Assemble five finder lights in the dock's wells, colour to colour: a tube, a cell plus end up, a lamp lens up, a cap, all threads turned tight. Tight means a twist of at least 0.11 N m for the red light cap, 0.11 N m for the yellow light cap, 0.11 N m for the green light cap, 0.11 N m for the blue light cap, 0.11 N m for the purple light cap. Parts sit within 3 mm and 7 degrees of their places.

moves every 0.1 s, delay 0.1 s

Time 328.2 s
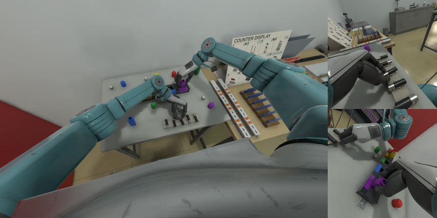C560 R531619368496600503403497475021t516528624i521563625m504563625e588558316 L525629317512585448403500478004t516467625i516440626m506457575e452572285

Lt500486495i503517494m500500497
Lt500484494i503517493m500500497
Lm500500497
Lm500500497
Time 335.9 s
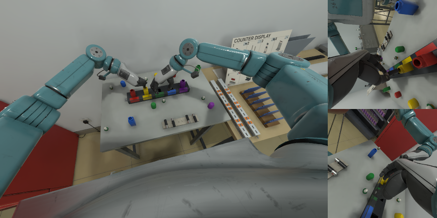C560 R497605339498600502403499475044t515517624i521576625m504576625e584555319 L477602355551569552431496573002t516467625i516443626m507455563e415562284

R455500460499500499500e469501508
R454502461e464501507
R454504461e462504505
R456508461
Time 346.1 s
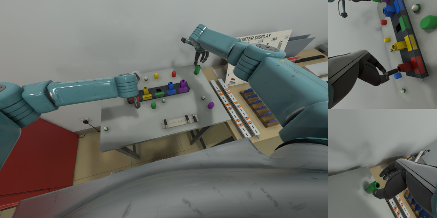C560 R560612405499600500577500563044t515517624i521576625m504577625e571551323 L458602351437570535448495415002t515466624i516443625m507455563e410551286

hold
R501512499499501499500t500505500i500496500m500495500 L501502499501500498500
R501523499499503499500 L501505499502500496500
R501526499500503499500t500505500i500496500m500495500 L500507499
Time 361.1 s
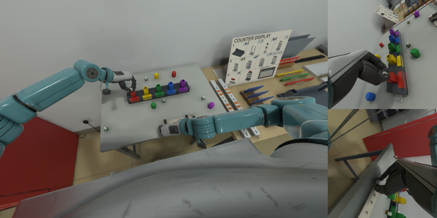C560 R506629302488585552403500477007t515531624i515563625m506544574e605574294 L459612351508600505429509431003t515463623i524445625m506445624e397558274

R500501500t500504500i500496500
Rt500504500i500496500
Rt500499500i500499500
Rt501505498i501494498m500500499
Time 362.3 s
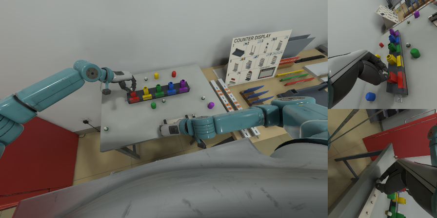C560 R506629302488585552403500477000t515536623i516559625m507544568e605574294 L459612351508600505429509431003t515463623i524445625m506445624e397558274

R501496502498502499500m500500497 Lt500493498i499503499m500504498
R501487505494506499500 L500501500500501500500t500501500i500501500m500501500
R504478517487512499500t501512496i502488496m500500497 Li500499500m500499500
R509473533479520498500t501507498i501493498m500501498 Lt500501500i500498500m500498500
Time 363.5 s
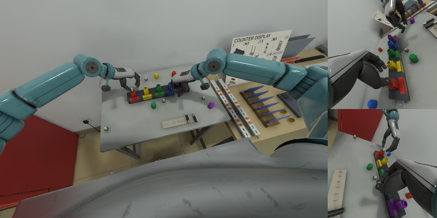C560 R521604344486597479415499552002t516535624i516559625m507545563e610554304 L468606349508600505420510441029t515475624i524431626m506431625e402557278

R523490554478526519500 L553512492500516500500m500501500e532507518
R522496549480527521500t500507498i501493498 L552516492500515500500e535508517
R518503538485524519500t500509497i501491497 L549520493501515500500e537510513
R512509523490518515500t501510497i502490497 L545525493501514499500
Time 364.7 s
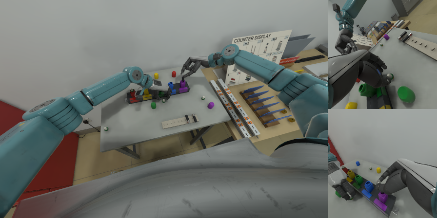C560 R531603369437570466451499587002t515535624i516559625m507545563e608560302 L502623344510599503403510476028t515475625i524432626m506432626e428567286

R501506500 L500514500t500494500i500506500m500506500
R501507501499500501500 L500510500t500495500i500507500m500506500
R503508502496500507500 L500506500t500495500i500507500m500506500
R505509503493500513500 Lt500495500m500506500
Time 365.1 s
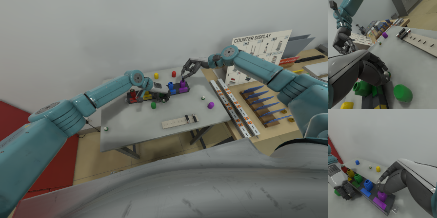C560 R532605369436569465451500587002t515535624i516559625m507545563e606563302 L502628344510599503403510476013t515468625i524440626m506439626e429569285

R505510503493500513500 Lt500497499i499503499m500502499
R504511502495500509500 Lt500492497i499505498m500504498
R502510501497500505500 L499500500t501487495i499507497m500506497
R500510500e495503502 Lt501485495i499508497m499507497
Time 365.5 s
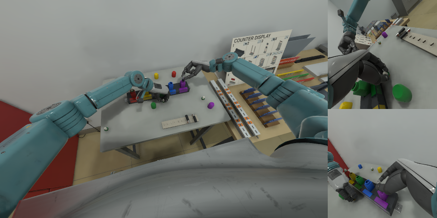C560 R533609370426554459451499587002t515535624i516559625m507545563e601568303 L502628344510599503403510476004t515463624i524444625m507443625e429569285

R500509500500500500500
R500506500
R500503500
hold
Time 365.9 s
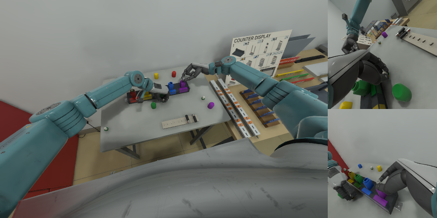C560 R533612370426554459451499587002t515535624i516559625m507545563e600569303 L502628344510599503403510476002t515462624i524446625m506444625e429569285

hold
R500500500500501500500t501505499i500496499 L500499500t502489496i498506498
Rt500502500i500499500 L500496500500501500500
R500500500500501500500t500499500i500501500 L500487500
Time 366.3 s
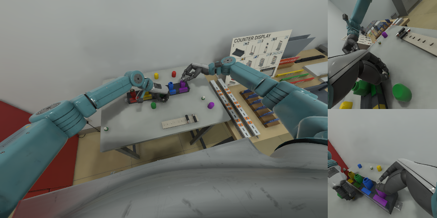C560 R533612370426554460452499588002t515535624i516560625m507545563e601569303 L502627344510599503403510476002t515462624i524445625m506444625e429569285

Rt500499500i500501500 L499478500500498500500t501490497m500505498
R500499500t500498500i500502500 L492468503502493500500e478482503
R500497499500499499500t500497500i500502500 L483461506504487501500i499505498e469477501
R501493496501493498500t500494500i500505500m500500502 L471463511505482502500t501490497
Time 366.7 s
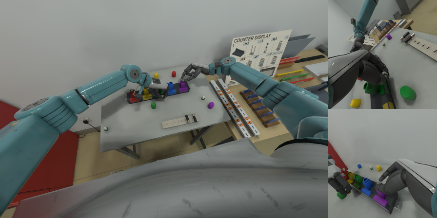C560 R533611370427554459451500587007t515532624i516562625m507545563e601569303 L497613346508599508407511465003t515462624i524446625m506443625e421562286

R502491490503485496500t500492500i499507500m500498504 L463471514506480503500t501491497
R503495476505475494500m500497505 L459481516506478504500t501492497m500504498
R505501460507467492500m500498505 L460489515506478504500t501493498i499504499
R508507449509464492500m499501506 L470499511505482503500
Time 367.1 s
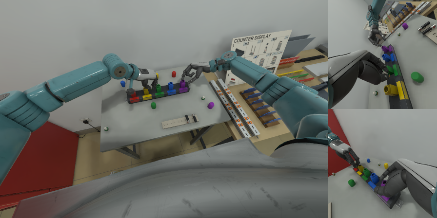C560 R535610360447563443426499568015t515525624i515569626m507542568e600566306 L482606352500599517420510442003t515463624i524446625m506444625e408556283

R510511445511463493500 L482505507503487502500t501492497
R510515444511463494500m500501504e511496495 L492505504502493502500
R509516444511464495500e511496494 L497502502501497501500t501493498
R508518446511464497500e509499493
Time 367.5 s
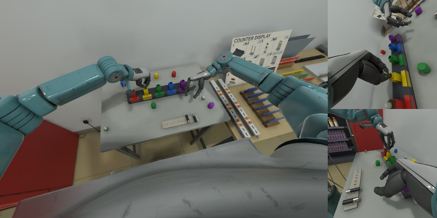C560 R541617334490577438401500516017t515525624i515569626m507543574e604564303 L477607354495598520427511432003t515463624i524446625m506444625e407558281

R508519450511465499500 Lt501492497
R506518464509471500500 Lt501491497
R503513479507479501500 Lt501492498
R500507491503489501500
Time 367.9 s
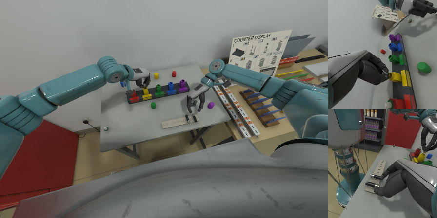C560 R544623321511584447402500481017t515525624i515569626m507543574e605565302 L477607354495598520427511432003t515463624i524446625m506444625e407558281

hold
R500501499500500500500
R500500500 Lt501493498m501502499
Lt500495498i499503498
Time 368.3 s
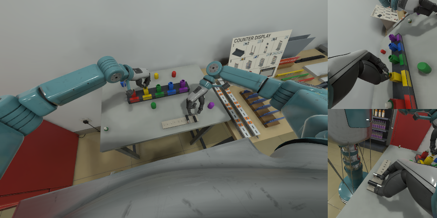C560 R544624321512585448403500478017t515525624i515569626m507543574e605566302 L477607354495598520427511432003t515463624i524446625m506443625e407558281

R500503500t500505500i500494500 L501501500t500496499i499502499m500501500
R499509500 L502503500498500501500
R498513500i500494500 L502505499t501493498i499504499m500504499
R498512500t501504500i501494500 L501505500m500505498
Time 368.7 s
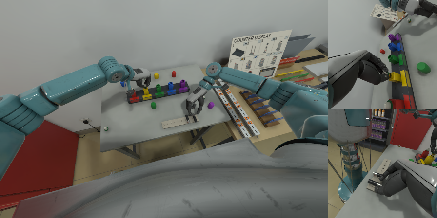C560 R543627321512585448402500478009t515529624i515564626m507543574e603567302 L477608354495598518427509432004t515463624i524445625m506443625e408558282

R499508499t500504500i501494500 L500505499
Ri501494500 L501503498t501494498m500503499
R500501500t500504500i501494500 L500502499496500496500t500495499i499503499
Rt500502500i500498499 L497502503489500490500t500496499m500502499
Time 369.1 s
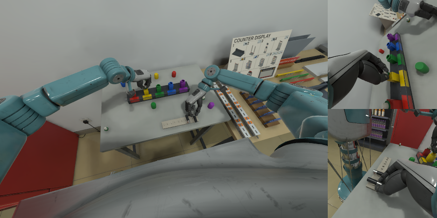C560 R543629321512585448402500478004t515532625i516558626m507543574e603568302 L478610353497599516427509432004t515463624i524446625m506443625e408559282

Rt500506498i501493497 L495504505488500489500i499502499
Rt500512496i502487495m500500497 L497507504t501497499
Rt501517494i503483493 L499511501498500498500i499501500m500501500
Ri503484494m500500497 L500513499i499502500
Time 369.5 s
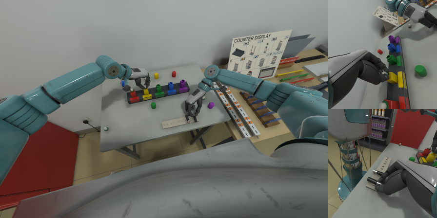C560 R543629321512585448402500478002t516533624i516556625m507544572e603568302 L477611355507600506428509431004t515464624i524445625m506443625e409559282

Rt500510497i501489496m500500497 L500515498t501494498i499503499m500502499
Rt500506499i501493498m500500497 L500513498t501493498i499504498m500503499
Rm500500497
R500501501500501500500t500508498i501491497m500500497 L499513498t501489497i499505498m500505499
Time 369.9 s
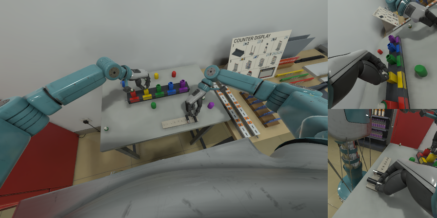C560 R543629321512585448402500478002t516533624i516557626m507544568e603568302 L477612355508599507428510431004t515463624i524445625m506444624e409560282

Rt501510497i502489496m500500497 L499509498t502486495i499507498m500506498
Rt501512496i502488495m500500497 L499503498t502484495i498508498m500507498
Rt501513496i502487495m500500497 L500499499t501485495
Rt501515495i502485494m500501498 Lt501487496i498507497m499506498
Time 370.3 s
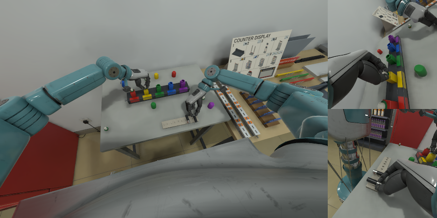C560 R543629320511585448402500479002t516533624i516556625m507544565e603568302 L477612354507600506428509431003t515462624i524445626m506444625e409559282

Rm500501498 Lt501491497i499506497m500505498
Lt500494498i499504498m500503499
Lt500496499i499503499m500502499
R500499501501500500500 Lt500497499i499502499
R498490503506502501500 L500500500500501500500t500499500i500501500m500501500
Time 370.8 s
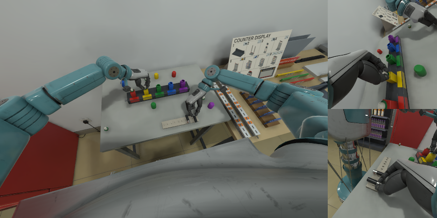C560 R543629321511585448402500479002t516533624i516556625m507545563e603568302 L477612354507600506428509431004t515463624i524445625m506444625e409559282

R495479507513504503500t500513496i502487496 Lt500500499i500499500m500499500
R486471519523508504500t500508498i501492498 Lt500501500i500499500
R477468531532511504500t500507498i501493498 Lt500501500i500498500m500498500
R470468539536513503500t501506498 L500499500t500502500i500497500m500497500
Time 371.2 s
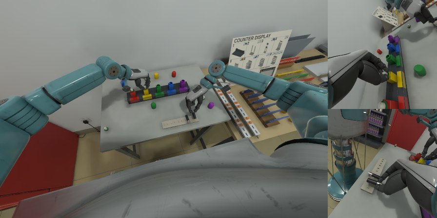C560 R539620327505595470401501487002t515533624i516557626m507545563e610562299 L477612354507600505428509432006t515465624i524444626m506442625e409559282

R467470542537513501500t501508498i501491497e502487505 L499496499t500506500i500492500m500494500
R465473544537512500500t502510497i502490496 L496486498t500511500i500487500m500488500e493489500
R465476544537512498500t502512496i502488495 L489477495499499501500t500515500i500484500m500485500
R464480543538513496500t502513496i503487495 L471475487498499502500t500512500i500488500m500488500
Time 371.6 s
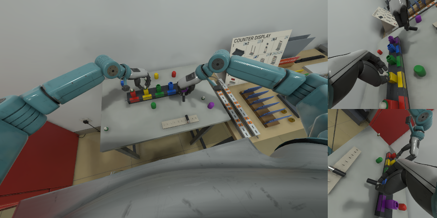C560 R525609347504597522400503506002t515533624i516556625m507545563e608559303 L476608354507600506428509431025t515473624i524433626m506433625e406556282

R465484541538513495500t502515495i503486494 L453478479498499503500
R473492531532511494500i502485494 L443481475498500503500
R483499519525509495500t502515495 L444485474497500503500
R493503509514506497500 L452490477497500503500t500501500
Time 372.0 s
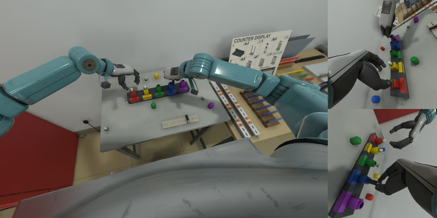C560 R513602363517576563403503523002t515534624i516556625m507545563e596568307 L456599345503600503428504430043t515482624i524424626m506424625e390551270

R498503503505502498500 L463493482497500502500
Rt502513496i502488495 L479497490
Rt501508498i501493498
Rt501506498i501494498
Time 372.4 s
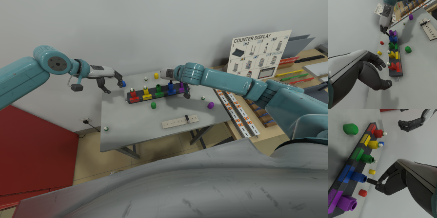C560 R512602365521570569404502527002t515534624i516556625m507545563e595570307 L443596339501600500428501430044t515483624i524424626m506424625e385549264

hold
L500500500
R501502499500500502500
R502504499499501505500
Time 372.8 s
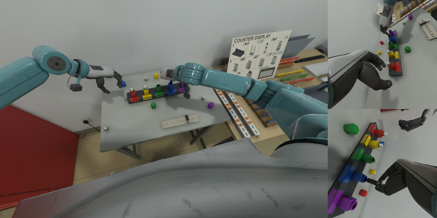C560 R512603365520570569404502527003t515533624i516556625m507545563e595570306 L443597339500600500428500430044t515483624i524424626m506424625e385549264

R503506499498501505500
R501507500
R500508499504500499500
R499509495512500496500
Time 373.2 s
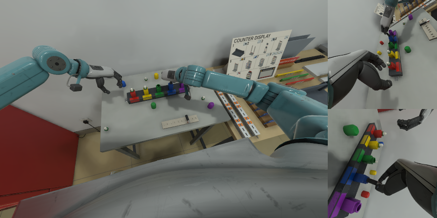C560 R513606365518570569404498528003t515533624i516556625m507545563e596571304 L443597339500600500428500430044t515483624i524424626m506424625e385549264

R498509493515500496500
R498510494512500497500
R499511497508500498500
R500511499
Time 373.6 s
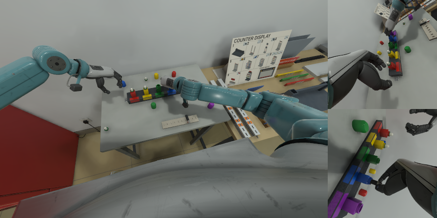C560 R512609363521557580404498527003t515533624i516556625m507545563e595578300 L443597339500600500428500430044t515483624i524424626m506424625e385549264

R500509499
R500507500
R499505500
hold
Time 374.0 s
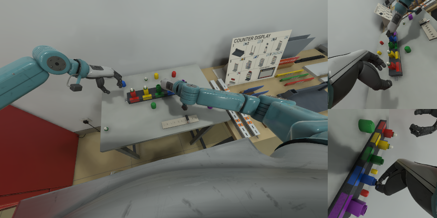C560 R512612363521556580404498527003t515533624i516556625m507545563e595579299 L443597339500600500428500430044t515483624i524424626m506424625e385549264

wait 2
Rt501503499i501497499
R500500500500501499500t500501500i500499500
Rt500499500i500501500
R500500500500501500500t500498500i500502500
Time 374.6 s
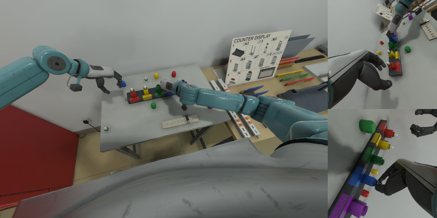C560 R512612363522556580404498528004t515532624i516557626m507545563e594579299 L443597339500600500428500430044t515483624i524424626m506424625e385549264

R501499500t500498500i500502500
R501497499500499500500t500497500i499503500
R504493493497496501500t500492500i499510500m500500502
R508491485494492501500t500494500i499510500m500499507
